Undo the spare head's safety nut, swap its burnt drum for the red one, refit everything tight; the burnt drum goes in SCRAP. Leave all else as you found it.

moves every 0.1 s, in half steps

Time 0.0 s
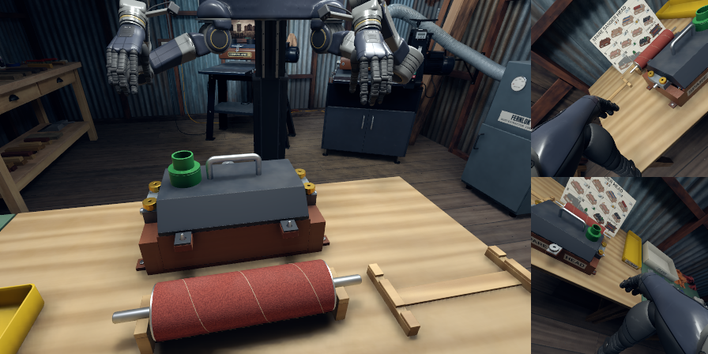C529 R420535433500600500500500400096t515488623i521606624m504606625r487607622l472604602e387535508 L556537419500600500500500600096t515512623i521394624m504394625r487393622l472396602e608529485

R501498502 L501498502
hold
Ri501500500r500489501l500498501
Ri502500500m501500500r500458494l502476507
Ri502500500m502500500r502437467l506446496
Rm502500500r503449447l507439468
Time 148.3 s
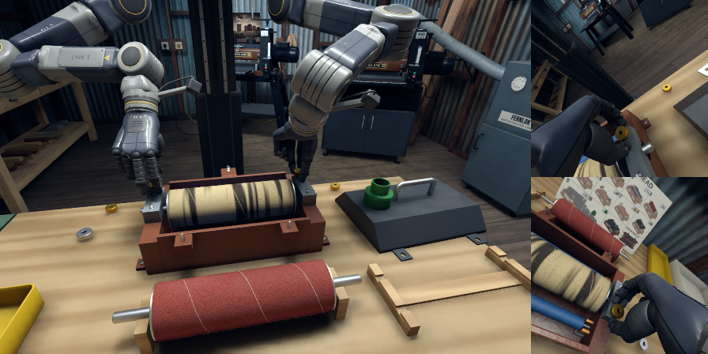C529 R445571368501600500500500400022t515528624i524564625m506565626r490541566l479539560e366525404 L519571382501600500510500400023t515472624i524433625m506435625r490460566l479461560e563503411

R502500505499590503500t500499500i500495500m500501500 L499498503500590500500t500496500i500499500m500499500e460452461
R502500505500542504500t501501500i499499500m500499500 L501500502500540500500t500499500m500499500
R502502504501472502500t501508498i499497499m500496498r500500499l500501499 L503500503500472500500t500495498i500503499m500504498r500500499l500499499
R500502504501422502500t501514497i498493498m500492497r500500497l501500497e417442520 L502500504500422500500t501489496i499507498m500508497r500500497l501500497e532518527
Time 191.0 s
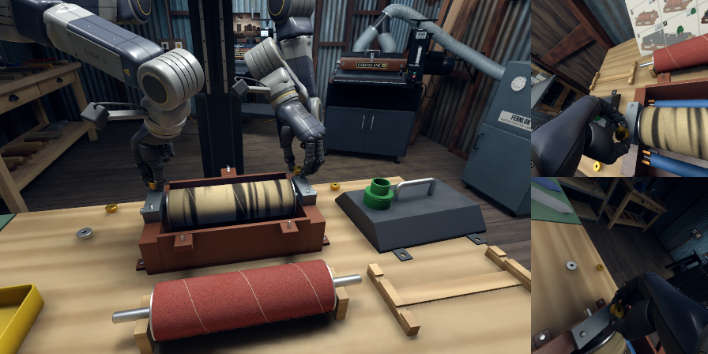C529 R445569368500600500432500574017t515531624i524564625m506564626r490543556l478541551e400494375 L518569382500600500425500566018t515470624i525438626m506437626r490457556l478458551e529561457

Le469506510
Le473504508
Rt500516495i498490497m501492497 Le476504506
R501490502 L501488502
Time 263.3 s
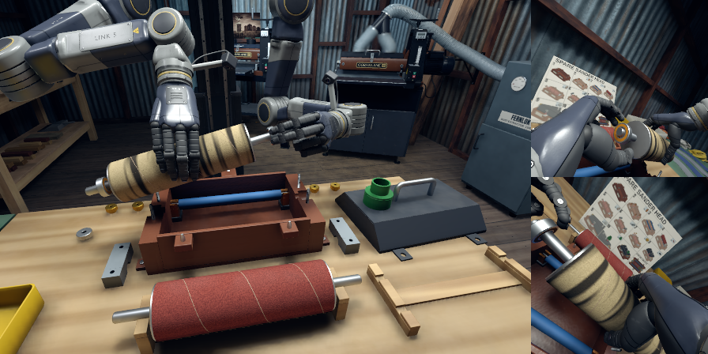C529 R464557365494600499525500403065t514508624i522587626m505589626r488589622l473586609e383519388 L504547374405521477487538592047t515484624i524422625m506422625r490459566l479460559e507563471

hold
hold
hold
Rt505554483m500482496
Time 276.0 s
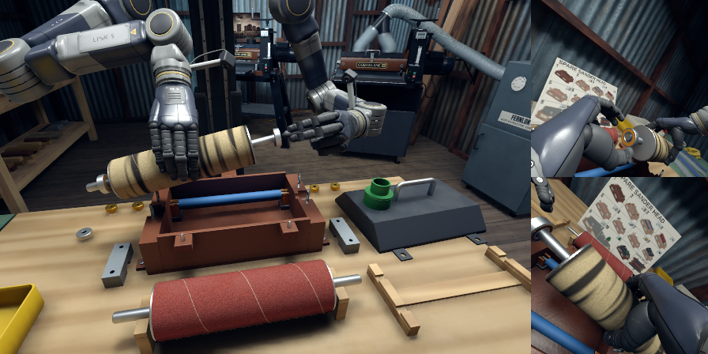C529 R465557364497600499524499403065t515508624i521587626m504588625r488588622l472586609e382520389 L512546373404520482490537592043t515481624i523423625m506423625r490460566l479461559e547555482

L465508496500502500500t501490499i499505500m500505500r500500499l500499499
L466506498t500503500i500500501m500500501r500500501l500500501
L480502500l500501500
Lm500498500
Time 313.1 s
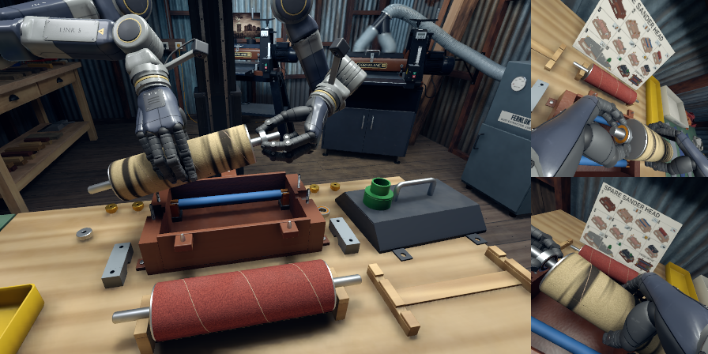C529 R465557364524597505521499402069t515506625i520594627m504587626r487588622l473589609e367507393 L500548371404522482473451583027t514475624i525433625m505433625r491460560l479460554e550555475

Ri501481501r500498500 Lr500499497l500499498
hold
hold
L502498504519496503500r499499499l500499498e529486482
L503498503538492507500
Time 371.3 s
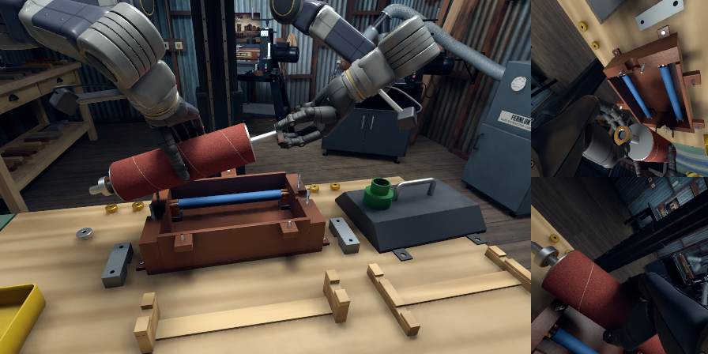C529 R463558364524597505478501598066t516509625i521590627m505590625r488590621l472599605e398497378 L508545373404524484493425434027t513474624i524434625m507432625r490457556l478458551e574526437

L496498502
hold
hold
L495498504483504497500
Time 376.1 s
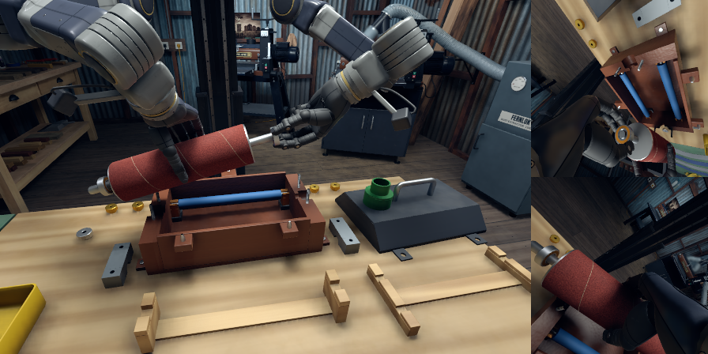C529 R462558363523597505479500598066t516509625i521590627m505590625r488590621l472599605e398497378 L506546372404524483490420440026t521475624i523433626m505435624r490457556l478458551e574525437

L493498503440516490500t502467488i497518494
L493498503436516489500e509514535
L495498502434516490500t495469489m501510496e508518542
L495498502433518488500t490470489m501508497
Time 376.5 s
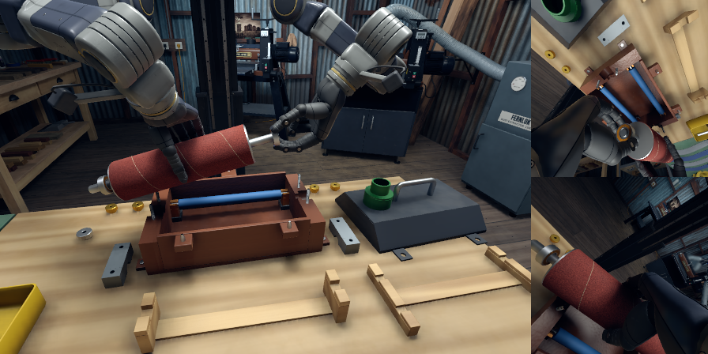C529 R462558363524597504479501598066t517509625i521590627m504589626r488590621l472599605e398497378 L506546372404524483479404484024t528474624i522432626m505438624r490457556l478458551e576528445

L495498502433518488500
Rt497550484r501491500 L495498502433516488500t487470489
L493498503433516488500e486538557
L493498503433518488500t486470489e480538557
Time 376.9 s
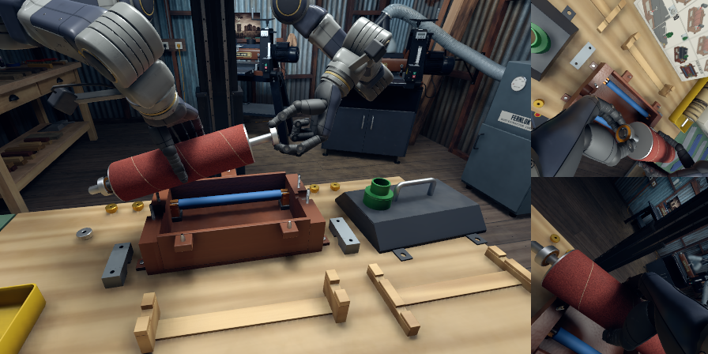C529 R462558363524597504479501598066t517509625i522590627m505589626r489590621l472599605e398497378 L506546372404524483471410532025t524474624i522432626m506436624r490457556l478458551e575536457

L495498502433518488500e470544560
L495498502432518489500
L493498503433516488500t492470488m500512495e455546560
L493496503442514489500
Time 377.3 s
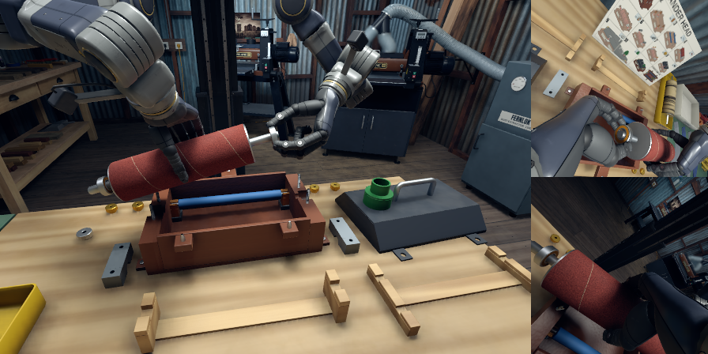C529 R462558364524597504479502598066t516509625i522590627m505590626r489590621l472599605e398497378 L505546372404524483472437572027t516474624i522433626m505433625r490457556l478458551e567545471

L493496503454512490500
L495498502471506493500t497470489i499518494m501514495
hold
hold
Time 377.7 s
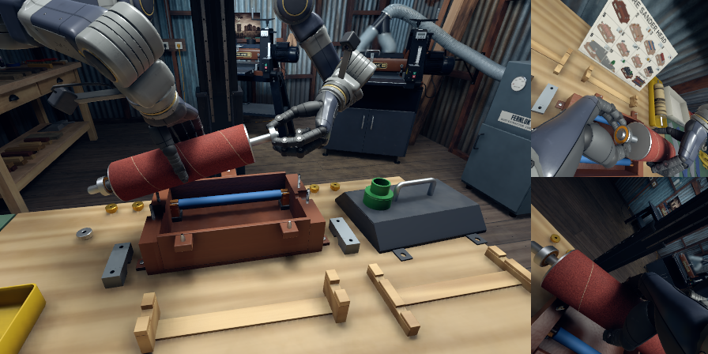C529 R462558363524597504479502598066t516509625i522590627m505590626r489590621l472599605e398497378 L505546372405524483473450582027t514475624i523433625m506433625r490457556l478458551e562549476

L495498502514498502500
L495498502533492505500
L493498503547488507500e539468450
L493496503555486510500e543460439
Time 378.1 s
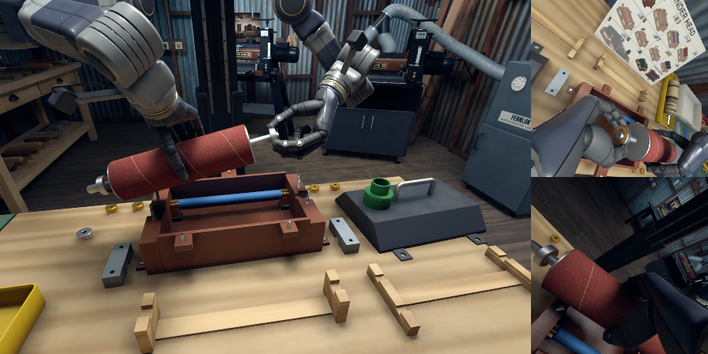C529 R462558364523597504478501598066t516509625i522590627m505590626r489590622l472599605e398497378 L505546372404524483470428562026t506474623i524435625m507431626r490457556l478458551e567545470

L493498503560486510500t507470490i498515495m499517494e538458433
L493498503562486511500t512470490e530458430
L493496503562484511500t516471491i498512496m498518493e523458430
L493498503562484511500t518471491e514462434
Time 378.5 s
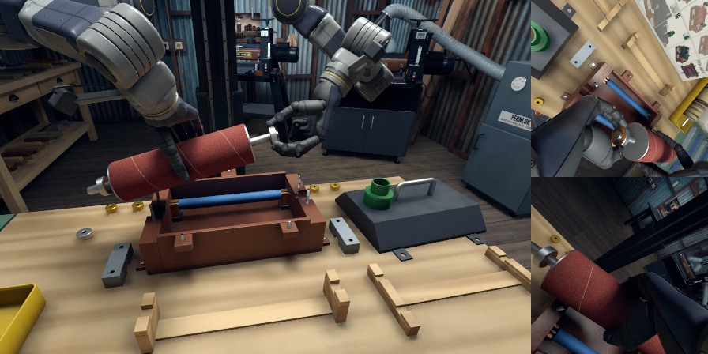C529 R462558364523597505478501598066t515509625i522590627m505590626r489590622l472599605e398497378 L505546372405524483473406519024t502473622i524437625m508431626r490457556l478458551e575536456

L493498503562486511500t519470491e506464436
L493498503564486511500t519470490m498519492e501468438
L493498503564484511500e498472442
L495498502562484511500t517469489i497514495m498518493e493476446
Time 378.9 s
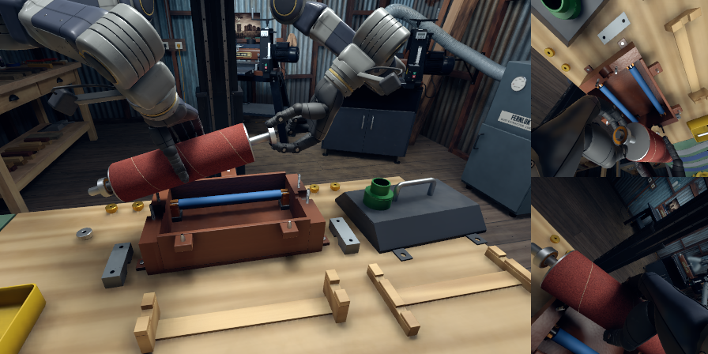C529 R462558364523597505478500598066t515509625i522590627m505590626r489590621l472599605e398497378 L505546372405524483481406470026t509475624i525436625m507432625r490457556l478458551e576529444

L495498502562484511500
L495498502562486511500
L493498503555488510500
L493500503544490509500
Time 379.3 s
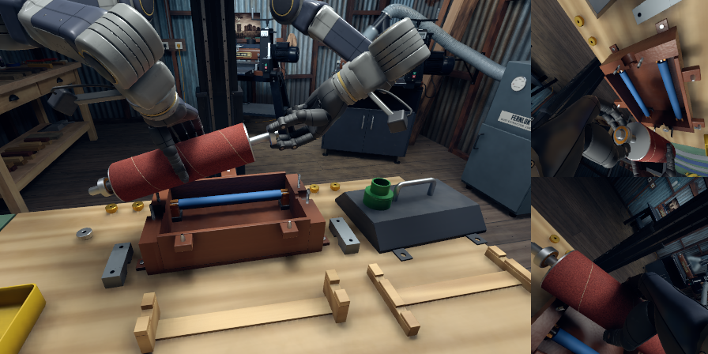C529 R462558364523597505479500598066t515509625i522590627m505590626r489590621l472599605e398497378 L505546372404524484493427432026t513475624i525435625m506433625r490457556l478458551e573526435

L495500502524494505500
Rt500550485r500491500
hold
L495498504501500502500t510468488i497516494m500515494
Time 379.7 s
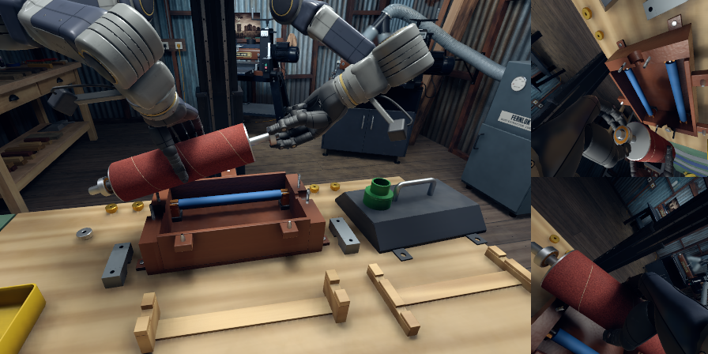C529 R462558364523597505479500598066t516509625i522590627m505590626r489590621l472599605e398497378 L505546372404524484495431427026t514475624i525435625m506433625r490457556l478458551e572525434

hold
L495500502498500501500
L495500502481504497500
L495500502464508494500e508500514
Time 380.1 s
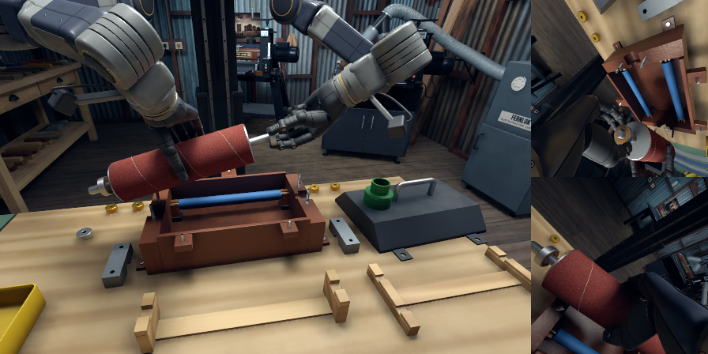C529 R462558364523597505479500598066t516509625i522590627m505590626r489590621l472599605e398497378 L504546372404524483493425434026t517475624i525434625m506434625r490457556l478458551e573526435

L495498504450512492500
L495498504440514490500
L495500502436516489500t500468488i497518494m500512495
L495500502436518489500e506518539
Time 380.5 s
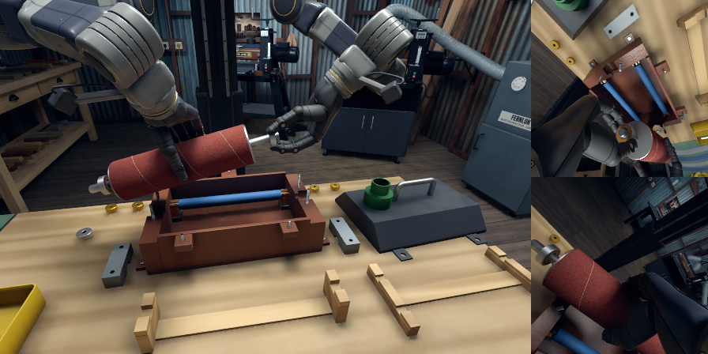C529 R462558364524597504479501598066t517509625i521590627m505589626r489589622l472599605e398497378 L504547372404524483481406472025t527475624i524433625m506438623r490457556l478458551e575528442

L495498502434518490500t492469489m500508497
L495498502433516488500t490469489
L495498502433516488500
L495496502433518488500t489469489e487536554
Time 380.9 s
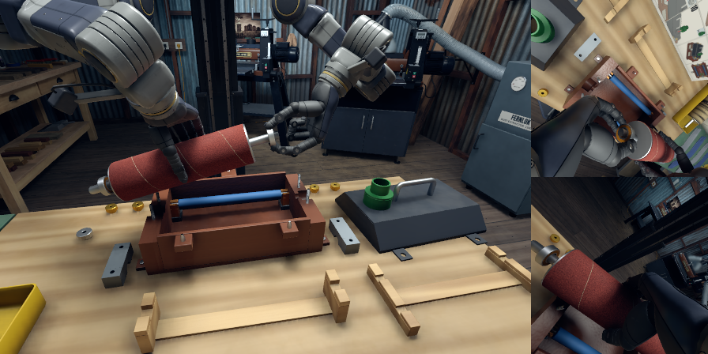C529 R462558364524597504479501598066t517509625i521590627m505589626r489590622l472599605e398497378 L504547372404524483473406520025t525475624i523433625m506437624r490457556l478458551e574535453

L495498502433518487500
Rt497550484 L495498502433516487500t489469489
L495496502433516488500e463544563
L495496502433516488500
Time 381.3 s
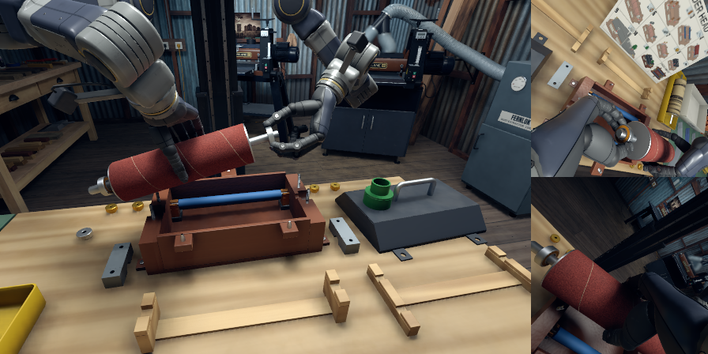C529 R462558363524597504479502598066t516509625i522590627m505589626r489590622l472599605e398497378 L504547371404524483471429564026t518475624i524433625m506434625r490457556l478458551e569543466

L495498502440514490500
L495498502456512491500t495469489i498517495m500513495e469524534
L495498502489504496500
L495498502521494504500
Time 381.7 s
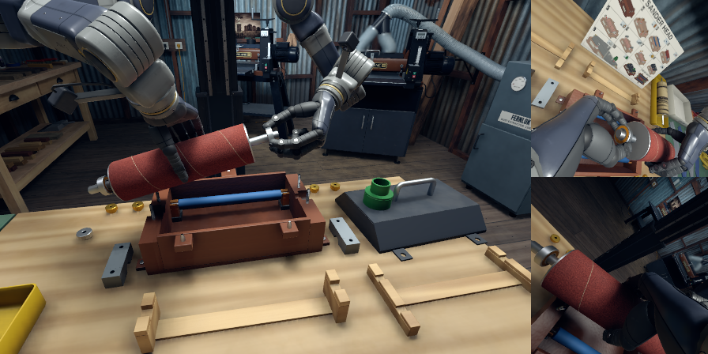C529 R462558364524597504479502598066t516509625i522590627m505589626r489590622l472599605e398497378 L504547371404524483472442577026t515475624i524434625m506434625r490457556l478458551e563548473

L495498502543488507500
L493498503554486508500e542462437
L493498503560486510500t503469489e541456431
L493498503562486511500e530458430
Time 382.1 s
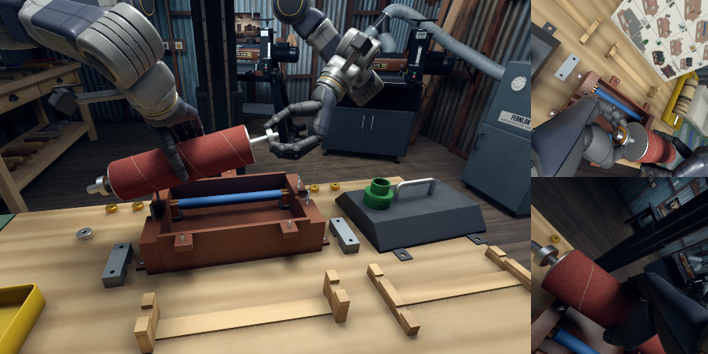C529 R462558364523597504478501598066t515509625i522590627m505590626r489590622l472599605e398497378 L504547371404524483471414542025t504474623i524437625m507431625r490457556l478458551e571541462

L493496503562486511500t512470490i497513495m499517493e522460431
L493498503562486511500t516470491m499518493e514462434
L493498503562484511500t519470491i497512496e507466438
L493498503562484511500e502470440
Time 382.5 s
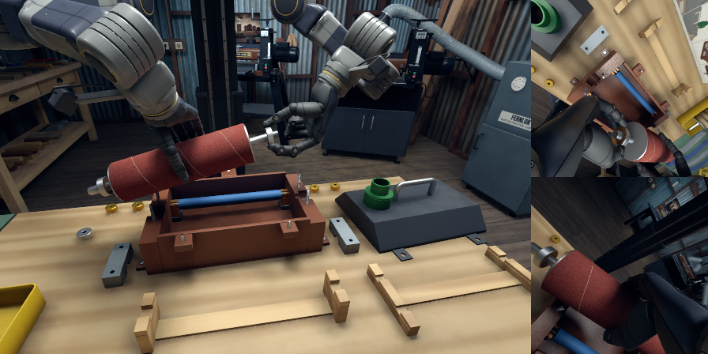C529 R462558364523597505478500598066t515509625i522590627m505590626r489590622l472599605e398497378 L503547371404524483476403495025t505474623i524437625m507431625r490457556l478458551e575533449

L493498503562486511500t519469490e496472443
L493498503562486511500e491476447
L493498503562484511500e489480450
L495498502562484511500t515468489i497515495
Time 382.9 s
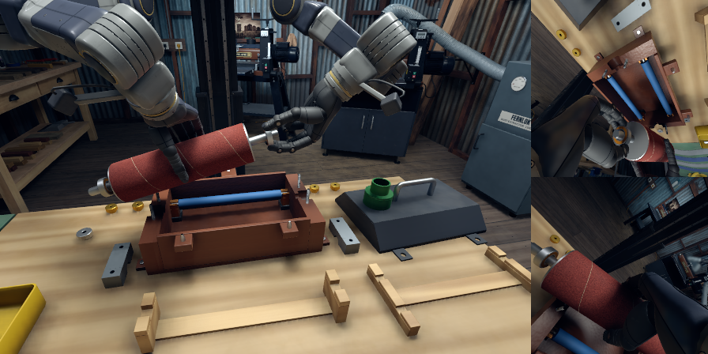C529 R462558364523597505478500598066t515509625i522590627m505590626r489590621l472599605e398497378 L503547371404524483488415449026t510475624i524435625m507432625r490457556l478458551e574527439

L495498502554488508500
L495498502543490507500
L495500502524494505500
L495500504508498503500
